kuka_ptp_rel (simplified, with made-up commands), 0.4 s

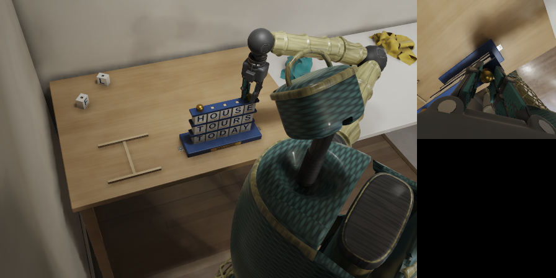R joints 129 86 76 139 -69 -104 138, 425 -380 216, 0 1 -100, -99 -11 0, 25. Torso joints 584. Base. Camera -58 623 1178, 36 -56 -75, -80 -60 6

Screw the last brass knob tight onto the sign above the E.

PTP_REL {A1 -0.04, A2 -0.26, A3 -0.06, A4 -0.01, A5 -0.06, A6 -0.26, A7 -0.06}
GRIP(55.8)
